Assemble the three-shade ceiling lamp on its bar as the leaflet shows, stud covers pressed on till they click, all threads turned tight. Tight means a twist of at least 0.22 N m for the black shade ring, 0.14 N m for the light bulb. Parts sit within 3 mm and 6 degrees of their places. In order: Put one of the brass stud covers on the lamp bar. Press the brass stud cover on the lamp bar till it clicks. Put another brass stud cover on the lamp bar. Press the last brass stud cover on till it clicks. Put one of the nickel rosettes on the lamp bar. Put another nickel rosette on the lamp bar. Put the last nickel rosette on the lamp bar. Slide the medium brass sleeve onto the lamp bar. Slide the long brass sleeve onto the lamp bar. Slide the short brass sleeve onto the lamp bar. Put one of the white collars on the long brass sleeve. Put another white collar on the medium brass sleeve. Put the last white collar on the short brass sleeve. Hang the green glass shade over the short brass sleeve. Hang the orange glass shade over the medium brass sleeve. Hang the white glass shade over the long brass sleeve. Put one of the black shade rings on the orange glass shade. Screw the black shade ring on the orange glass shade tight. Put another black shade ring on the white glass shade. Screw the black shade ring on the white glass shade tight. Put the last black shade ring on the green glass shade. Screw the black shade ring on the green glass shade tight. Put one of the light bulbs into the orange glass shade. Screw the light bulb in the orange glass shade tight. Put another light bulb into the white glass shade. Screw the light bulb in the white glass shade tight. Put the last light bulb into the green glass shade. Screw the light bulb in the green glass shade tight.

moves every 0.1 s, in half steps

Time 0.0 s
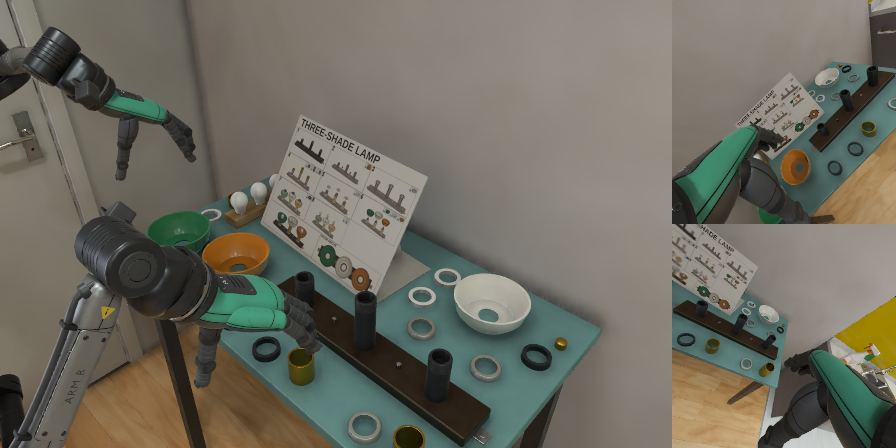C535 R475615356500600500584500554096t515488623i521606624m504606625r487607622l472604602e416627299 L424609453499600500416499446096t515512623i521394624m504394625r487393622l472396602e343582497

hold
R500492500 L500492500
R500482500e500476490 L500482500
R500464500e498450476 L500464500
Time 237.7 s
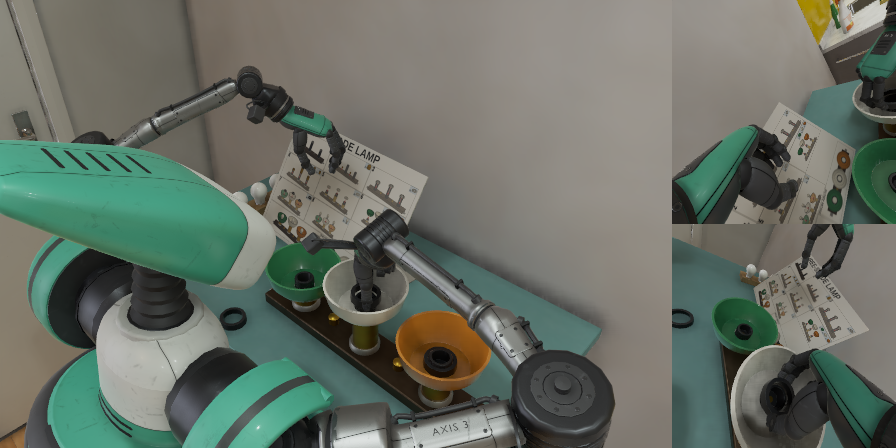C535 R512664436500600500501500600048t515513624i524576625m507577625r490542556l478542551e555619338 L492637499515599499401515501027t515475625i521432625m504433625r487432622l473429609e385623482

R500516500
R500512500
hold
hold
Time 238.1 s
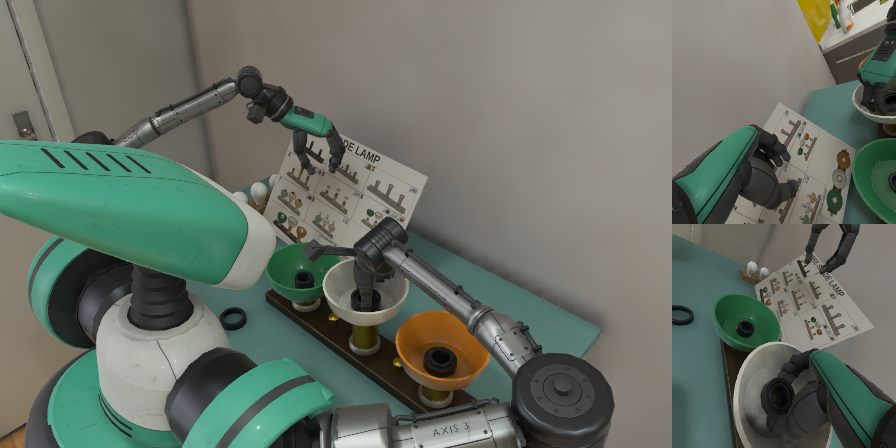C535 R512667436500600500501500600048t515513624i524576625m507577625r490542556l478542551e556620338 L492637499515599499401515501027t515475625i521432625m504433625r487432622l473429609e385623482

hold
R500502498500542500500t502519497i498492499m500492498r500501500e494478515
R500502498500586500500t502522497i498490499m500490498
R500502498500610498500t502522496
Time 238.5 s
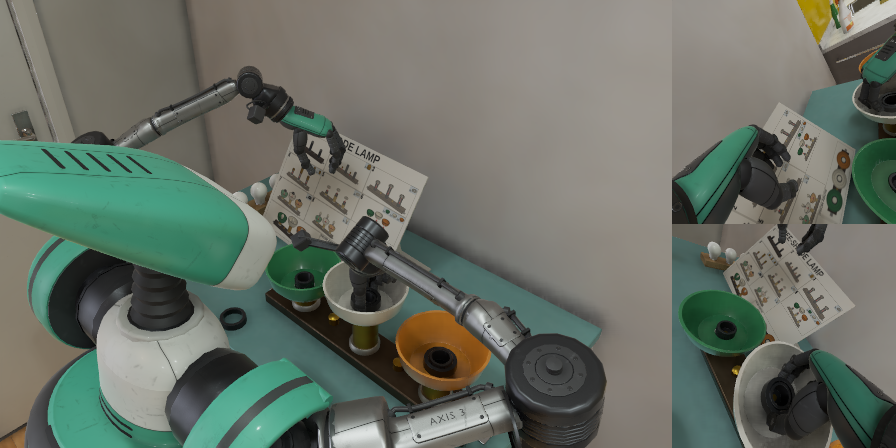C535 R512667436500600500528500596048t515514624i523577625m507577625r490543556l478542551e555617342 L492637499514599499401514501027t515475625i521432625m504433625r487432622l473429609e385623482

R500502498500614498500m499489497e470460590
R500502498500614498500t502520496i499489498
R500502498498614498500e452468601
R498502498498612498500e438454593
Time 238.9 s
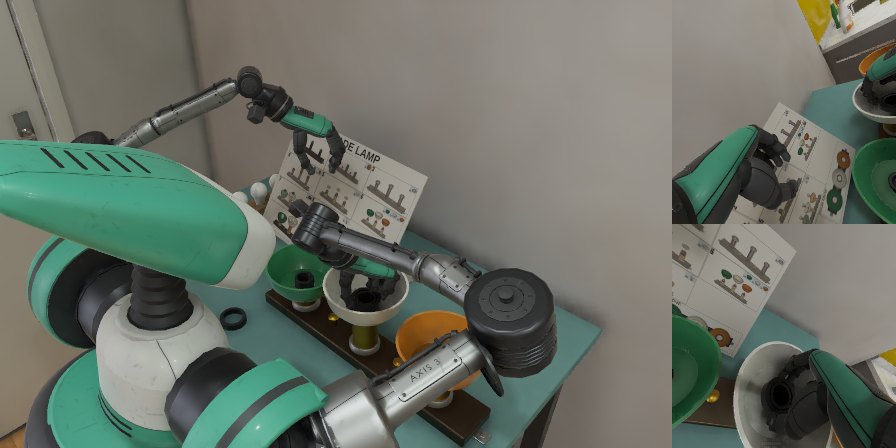C535 R512667436499600500592501539047t516514624i524577625m506577625r490543556l478542551e548610361 L492637499514599499401514501027t515475625i521432625m504433625r487432622l473429609e385623482

R498502498498612498500e420428580
R499500496498612498500e418432566
R499500496498614498500e421450560
R499500496498612498500t500521497e423460551
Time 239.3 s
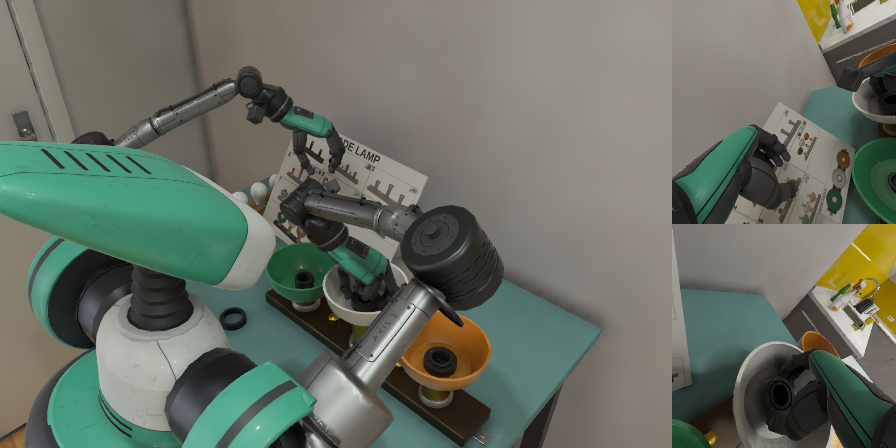C535 R512667435500600500593500462047t517514624i524577625m506577625r490543556l478542551e533598375 L491637499514599499401514501027t515475625i521432625m504433625r487432622l473429609e385623482

R500500498500610500500e428464540
R500500498500604500500e440476532
R499500496498598500500e431470526
R499500496500570500500e432466517
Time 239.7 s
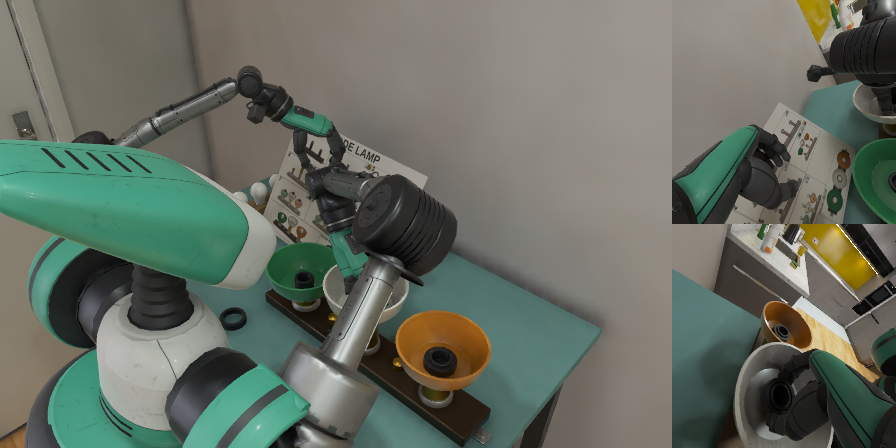C535 R512667435500600499545500411048t515513624i524576625m506576625r490543556l478542551e519591382 L492637499515599499401515501027t515475625i521432625m504433625r487432622l473429609e385623482

R500498498500534500500
hold
hold
R500500498500500500500t501521497i499491499m500491498
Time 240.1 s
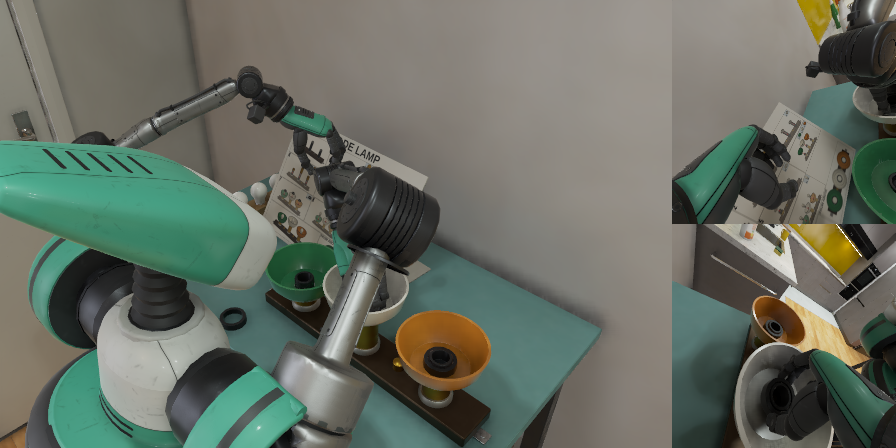C535 R512667435500600500538500407048t515513624i524576625m506576625r490543556l478542551e514589383 L492637499515599499401515501027t515475625i521432625m504433625r487432622l473429609e385623482

R498498498t500510499i500496499m500496499
Rt501500500i500501500m500501500
R500498498500498500500t500499500
R500498498500490500500t500498500i500501500m500501500
R500498498500454500500t500498500i500502500m500502500e531508489
R500498500500416500500t500497500i500503500m500503500e543506479
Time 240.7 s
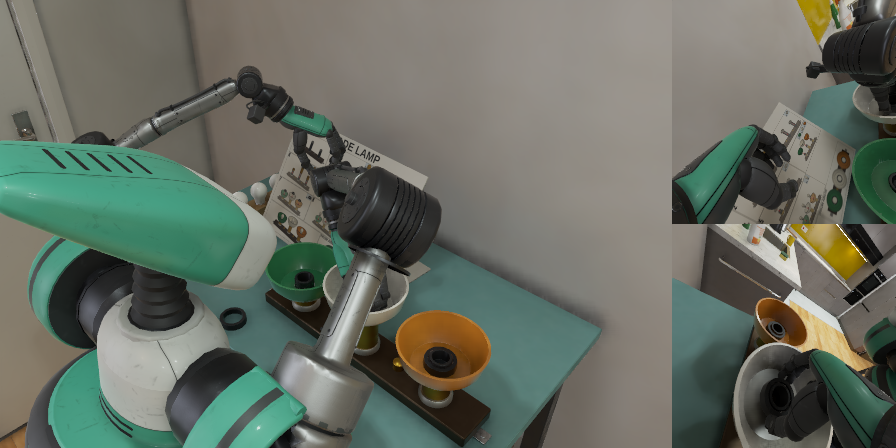C535 R512667435500600500549500413053t515510624i524578625m506578625r490543556l478542551e516589382 L491637499515599499401515501027t515475625i521432625m504433625r487432622l473429609e385623482

R500500500500394500500t499492500i500510500m500509500r500499502l500499501
R500500500500390500500t500494500i500510500m500509500r500498506l501498505e534486458
R498498498500390500500t500497500r500499504l500498504
R500498500500390500500r500499503l501499506
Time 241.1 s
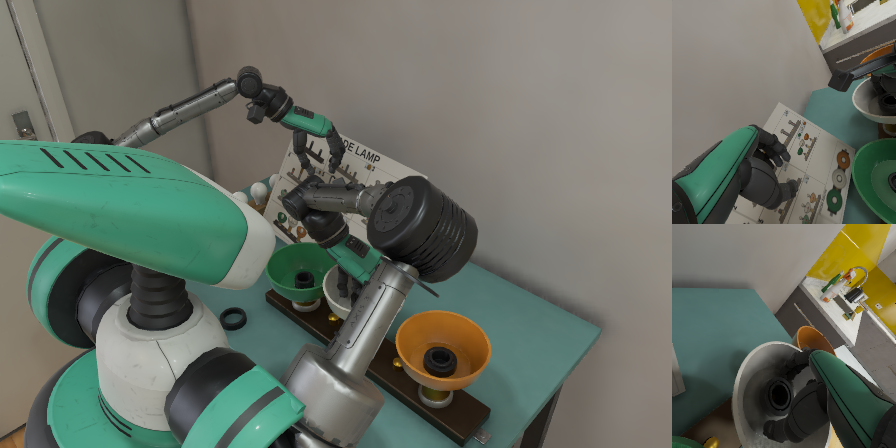C535 R512667435499600499592500461068t515504625i524587625m506587625r490541560l478540554e524587373 L491637499515599499401515501027t515475625i521432625m504433625r487432622l473429609e385623482

R500500500502390500500r500498504e545488430
R500500500502390500500l501499504
R500498498500392500500l500500502e557508416
R500500498500392502500r500500502l500500501
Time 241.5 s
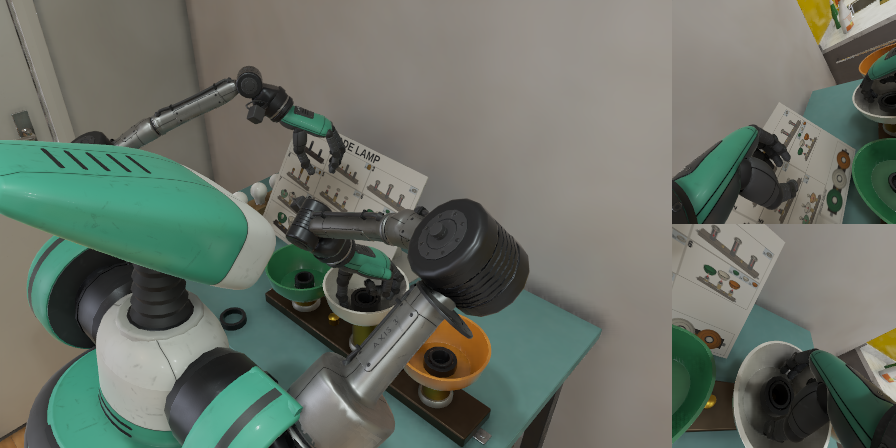C535 R512667435501600499589500546069t515505625i524589625m506588625r490539564l479539559e534587358 L492637499515599499401515501027t515475625i521432625m504433625r487432622l473429609e385623482

R500500498500390502500r500501501e562534407
R502502498500390502500r500501501
R502500500500396502500r500501501
R502500500500402502500e542556438
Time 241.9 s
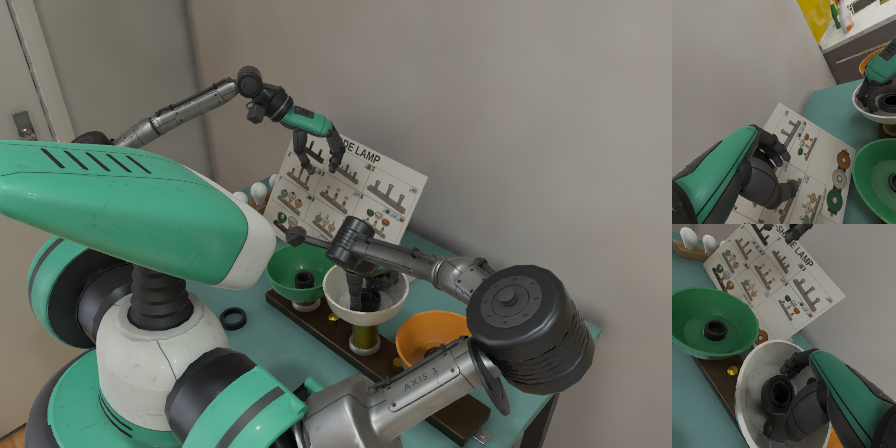C535 R511667435501600499532501595069t515505625i524589625m506588625r490540566l478539559e546596341 L492637499515599499401515501027t515475625i521432625m504433625r487432622l473429609e385623482

R502500502500406502500
R502500502501410504500
R500500502501412504500e536584494
R500500502501408504500e539612516
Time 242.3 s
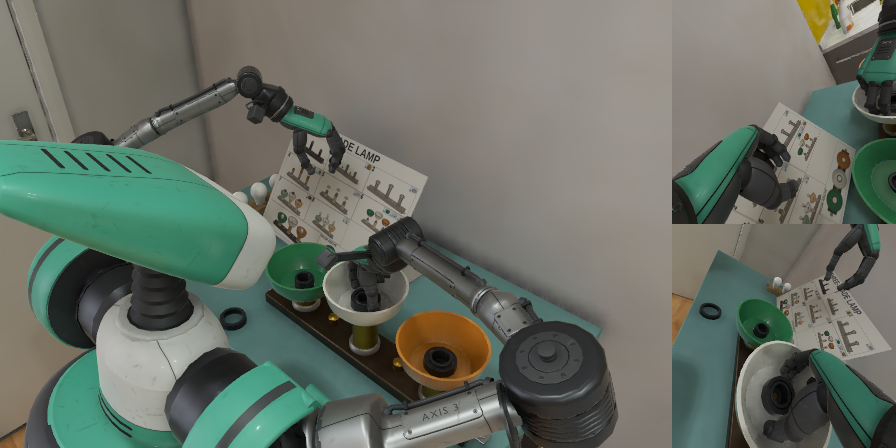C535 R511667435501600500476500597069t515505625i524589625m506588625r490540566l478539559e552608336 L491637499515599499401515501027t515475625i521432625m504433625r487432622l473429609e385623482

R502502500499402504500
R504504499499396504500
R500498502498392502500
R496500501498390502500
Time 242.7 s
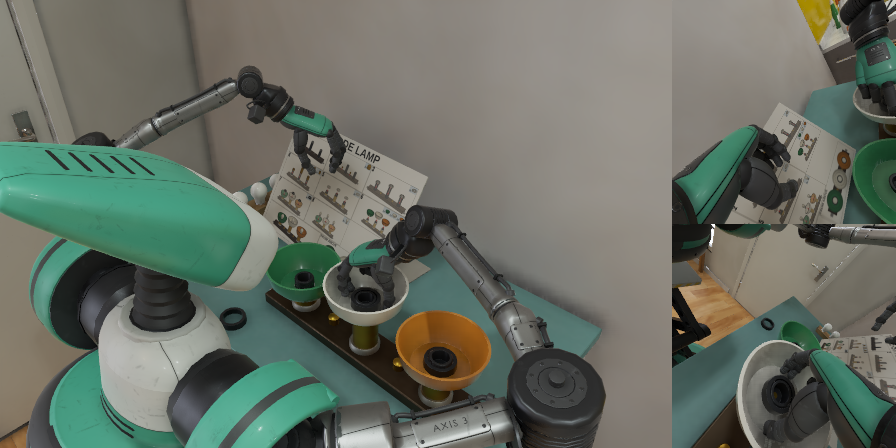C535 R512667435501600501414501551069t515505625i524589625m506588625r490540566l478539559e556624345 L492637499515599499401515501027t515475625i521432625m504433625r487432622l473429609e385623482

R496500501498388502500e477520595
R498500500498388502500
R498498500498388500500e459494596
R496502501498388500500
